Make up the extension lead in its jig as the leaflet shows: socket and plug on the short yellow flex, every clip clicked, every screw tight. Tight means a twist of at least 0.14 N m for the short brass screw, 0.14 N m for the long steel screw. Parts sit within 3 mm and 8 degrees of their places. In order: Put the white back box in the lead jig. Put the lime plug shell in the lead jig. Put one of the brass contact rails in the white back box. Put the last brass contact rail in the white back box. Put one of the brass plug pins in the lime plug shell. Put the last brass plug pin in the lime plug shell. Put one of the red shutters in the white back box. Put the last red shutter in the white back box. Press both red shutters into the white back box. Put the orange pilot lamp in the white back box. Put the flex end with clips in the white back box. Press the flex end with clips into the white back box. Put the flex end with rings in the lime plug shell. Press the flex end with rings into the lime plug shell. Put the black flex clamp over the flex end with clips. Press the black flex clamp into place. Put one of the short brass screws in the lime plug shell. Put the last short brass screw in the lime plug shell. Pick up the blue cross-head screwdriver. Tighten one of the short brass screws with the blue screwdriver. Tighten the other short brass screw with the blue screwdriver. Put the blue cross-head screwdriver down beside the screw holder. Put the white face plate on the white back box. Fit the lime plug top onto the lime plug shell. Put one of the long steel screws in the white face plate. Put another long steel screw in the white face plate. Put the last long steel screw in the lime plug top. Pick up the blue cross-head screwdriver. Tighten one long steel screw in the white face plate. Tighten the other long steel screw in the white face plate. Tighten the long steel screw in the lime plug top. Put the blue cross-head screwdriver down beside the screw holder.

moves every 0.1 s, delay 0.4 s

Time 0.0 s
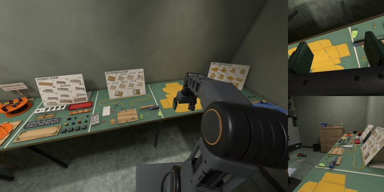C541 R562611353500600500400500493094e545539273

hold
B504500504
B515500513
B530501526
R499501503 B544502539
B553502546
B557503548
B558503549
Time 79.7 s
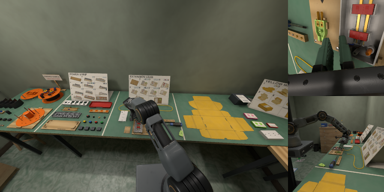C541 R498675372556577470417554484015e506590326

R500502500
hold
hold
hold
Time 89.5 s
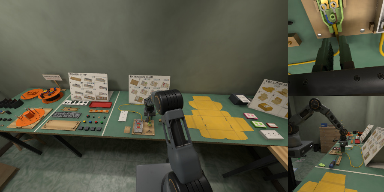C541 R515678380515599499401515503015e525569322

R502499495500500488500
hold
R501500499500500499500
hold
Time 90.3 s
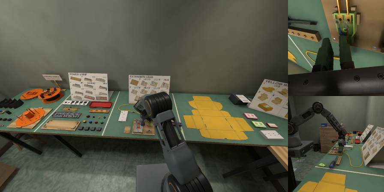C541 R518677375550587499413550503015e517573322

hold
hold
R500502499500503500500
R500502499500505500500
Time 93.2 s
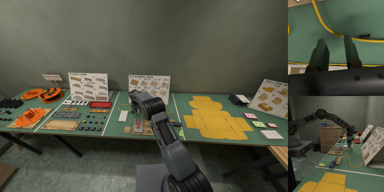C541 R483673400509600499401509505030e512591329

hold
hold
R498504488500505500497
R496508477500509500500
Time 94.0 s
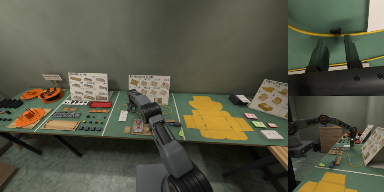C541 R476677401500600500401500511030e510595330

R500512502499500500500
R501508503
R501502504
R501498503
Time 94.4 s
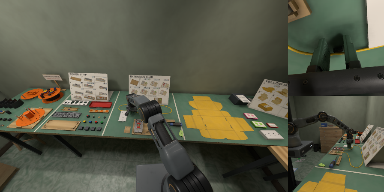C541 R475683396500600500402500518027e509593329

R501497502
hold
hold
R500500501500500500497
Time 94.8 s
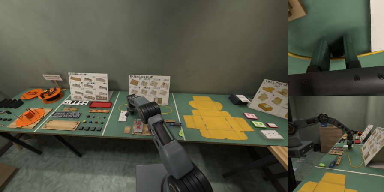C541 R475684397500600500402500518027e509596330

hold
R500500500
R500500500500500500497
hold
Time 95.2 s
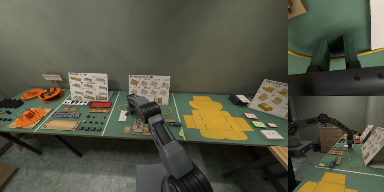C541 R475684398500600500402500518027e509596330

R500500500500500500497
hold
hold
R500500500500500500497
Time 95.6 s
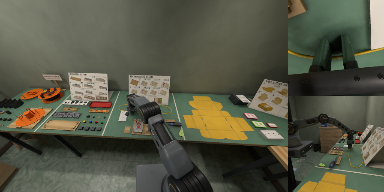C541 R475684398500600500402500518022e509596330

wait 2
R498499493
R495498486
R491498481
R490499480
R493500487
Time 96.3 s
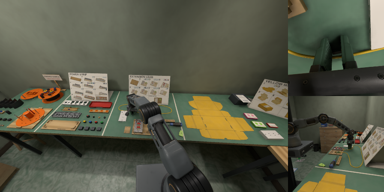C541 R475684398500600500402500518020e509596330

hold
R500500500
hold
R500500500500500500490
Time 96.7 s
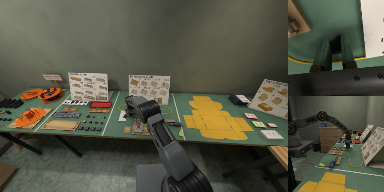C541 R472683390500600500402500518020e507589326

R500501500
R500502500500500500510
hold
hold
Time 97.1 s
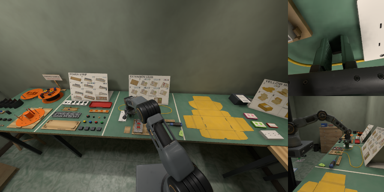C541 R472684389500600500402500518020e507589326

hold
hold
hold
hold
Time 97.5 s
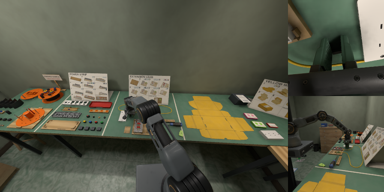C541 R472684389500600500402500518020e507590326

hold
R501499506500497500500
R502499512500494500500
R503500515500493500500
R502500514500493500500
R502500509
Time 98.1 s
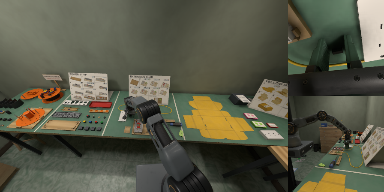C541 R472684390500600500402500518030e507590326

hold
R500500500
R500500500501499500481
R500500500
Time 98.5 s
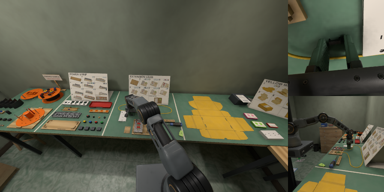C541 R473684396500600500400500507030e508595329

R500500500500500500500
hold
hold
hold
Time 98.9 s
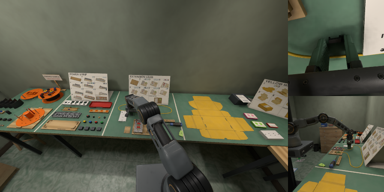C541 R473684396500600500400500507030e508595329

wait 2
R500487499
R503475497
R516471488
R531477477500499500500
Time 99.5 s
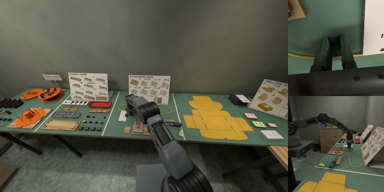C541 R473684396500600500400500507019e508595329

R542486468
R545496465499499500500
R536503472499499500500
R525506481
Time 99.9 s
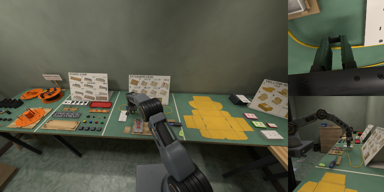C541 R477675392500600500400500507019e510586326

R512505490
hold
R500500500500499500500
hold
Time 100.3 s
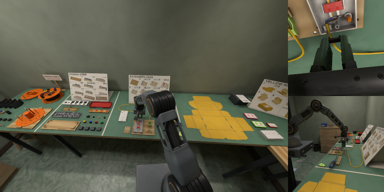C541 R495673379500600500400500505019e519568319

R500500500500500500500
R500501500
R500506501
R500511502500499500500
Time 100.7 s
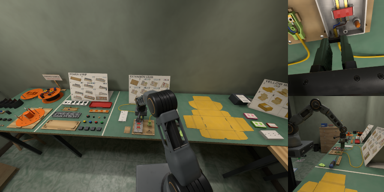C541 R496674378500600500400500504019e520568319

R500511501
R500507500
R500503500
hold
hold
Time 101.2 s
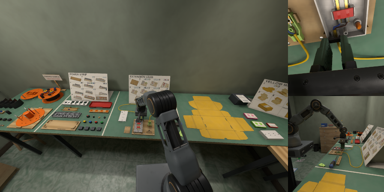C541 R496677379500600500400500504019e519570320

hold
R500500500500500500510
R500500500500500500507
hold
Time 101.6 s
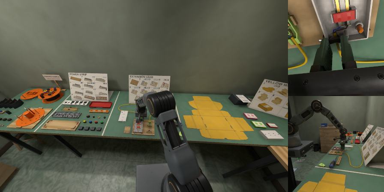C541 R496678379500600500400500504019e519570321

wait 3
R500495502
R500487505
R500485506
hold
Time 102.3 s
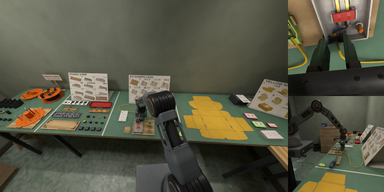C541 R496678379500600500400500504026e519570321

hold
hold
hold
R502501494494500500490
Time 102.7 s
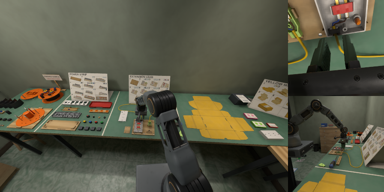C541 R496674381500600500400500504026e520569320

R504502488487500501500
R506503484481500501500
R507503481479500501500
R505503485483500501500
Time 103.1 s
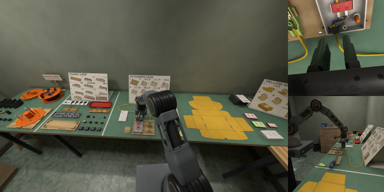C541 R496674379500600497400500504026e520570320

R503504491489500501500
R501506496495500500500
R501507498
R500505500
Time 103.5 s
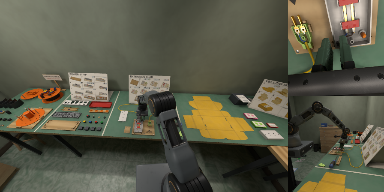C541 R498675373499596472400500504016e521573323

R500502500
hold
hold
R500505499
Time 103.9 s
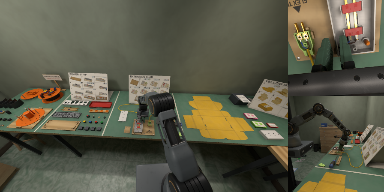C541 R499678371499594466400500504016e521577326

R500509499
R500512498
R500514498
hold
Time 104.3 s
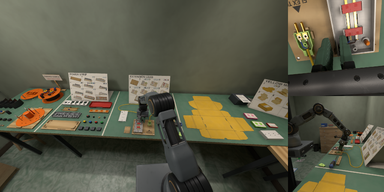C541 R499678372499594466400500504016e521577326

R499513498
R499507499
R500502500
R500501500
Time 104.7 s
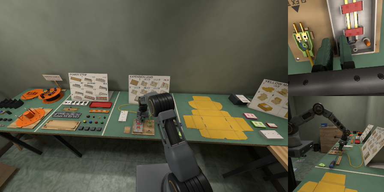C541 R498678372498594467400499504016e520577327

hold
hold
R503491501
R509483502501500500500
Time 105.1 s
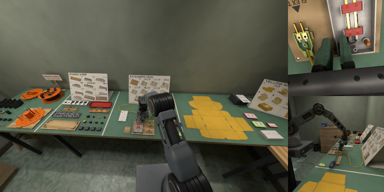C541 R499678371498594466400500504016e521577326

R526485507506500500500
R543495512511500499500
R553500516514500499500
R556500516514500499500
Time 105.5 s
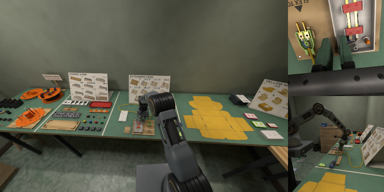C541 R501674372499594467400500504016e522575325

R555500516514500499500
R551501515513500499500
R537506511510500499500
R522510506506500499500
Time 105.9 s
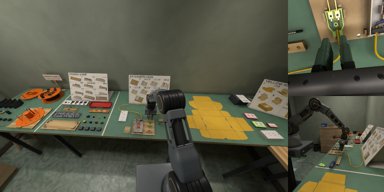C541 R521673378499599484400500504016e532568322

R509508503
R502503501501500500500
hold
R500500500
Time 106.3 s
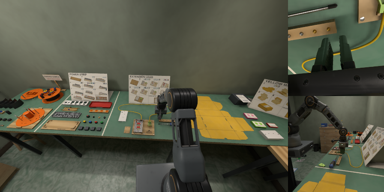C541 R538675383500600499400500504016e540566322

R500501500
R501508498
R502514495
R502515496500501500500
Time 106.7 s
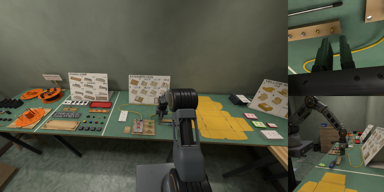C541 R538676383500600500400500504016e541567322

R501512498
R500507499
hold
hold
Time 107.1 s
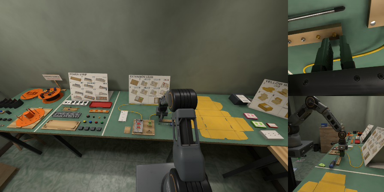C541 R539681382500600500400500504016e541568324

R500501500500500500484
hold
hold
hold
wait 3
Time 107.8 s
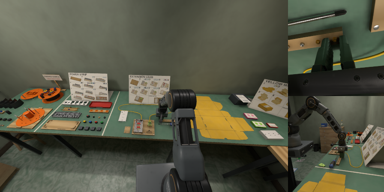C541 R539682382500600500400500504016e541569324

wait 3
R499489500
R495478498
R479476491
R461483484
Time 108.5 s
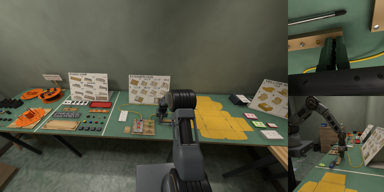C541 R539682382500600500400500504006e541569324

R450491480
R449498480
R461505485
R475509490
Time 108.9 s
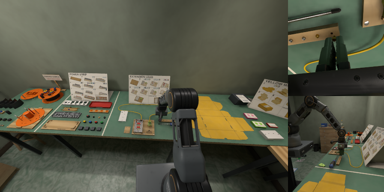C541 R535675380500600500400500505006e539565321

R488507495
hold
hold
hold
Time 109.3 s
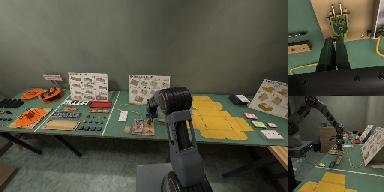C541 R514674372500600500400500504006e528562316

R500505497
R500510495
R501511496
R501508499
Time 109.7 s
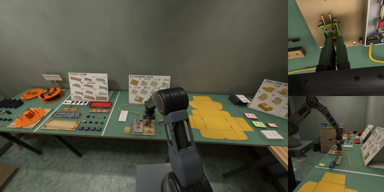C541 R512675371500600500400500504006e528562316

hold
R500501500
hold
hold
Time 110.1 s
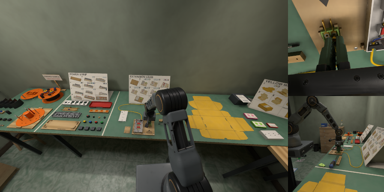C541 R513679369500600500400500504006e527563317

R500500500500500500510
R500500500500500500507
hold
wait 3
R500498500
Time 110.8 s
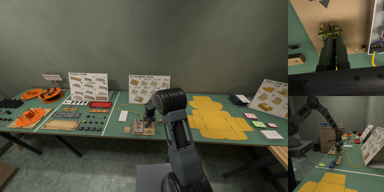C541 R513680369500600500400500505006e527564318

R500496500
R500495500
hold
hold
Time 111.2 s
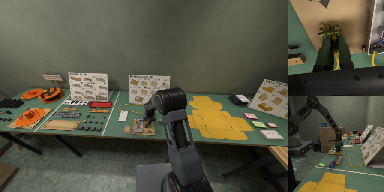C541 R513679369500600500400500504013e527563317

hold
R505490502
R514481505
R533485513
R550495520
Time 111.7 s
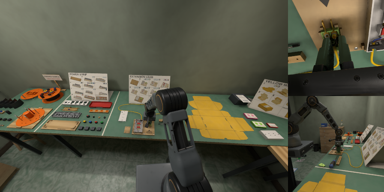C541 R512678369500600500400500504013e527563317

R559501524
R558502522
R545506517
R530510511
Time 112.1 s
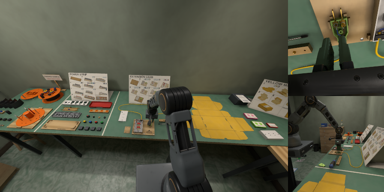C541 R520673372500600500400500504013e532560316

R514508506
hold
hold
hold
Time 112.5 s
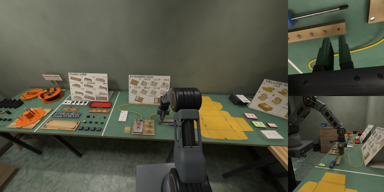C541 R544675382500600500400500505013e544566322

R499508498
R500515495
R500516496
R500511498
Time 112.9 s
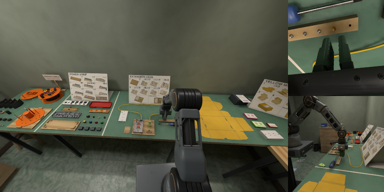C541 R546676383500600500400500504013e544566322

R500506499
hold
R500501500500500500487
hold
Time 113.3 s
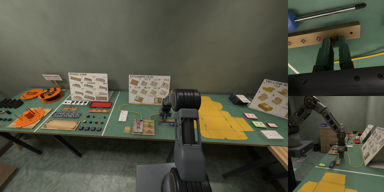C541 R546681382500600500400500504013e544569324

hold
hold
hold
hold
hold
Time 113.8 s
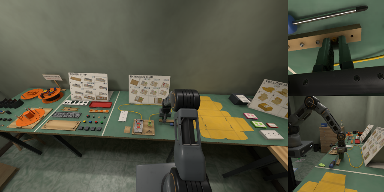C541 R546682382500600500400500504011e544569324

hold
R500488500
R497476498500502500500
R487476493500514500500
R476484488500529500500
R467493484499539500500
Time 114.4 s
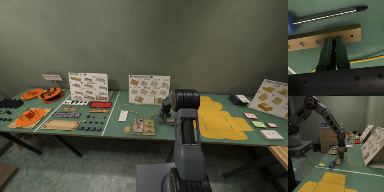C541 R546682382500600500400500504006e544569324

R462498481499543500500
R461500480500544500500
R465501481500542500500
R474504486500532500500
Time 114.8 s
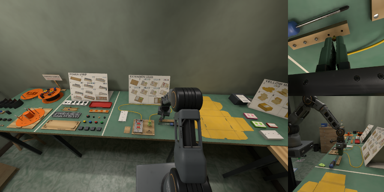C541 R539673378500600500406500533006e540562318

R484508492500521500500
R493507497500510500500
hold
R500500500
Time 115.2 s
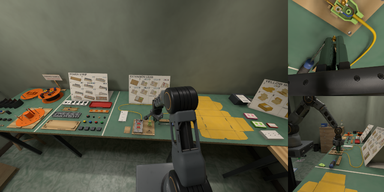C541 R523673370500600500442500582006e533559315

hold
R500501500
R498505498
R496510497
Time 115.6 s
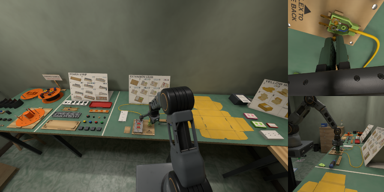C541 R520675368500600500453500588006e531560315

R496510498
R498508499
hold
R500501500
hold
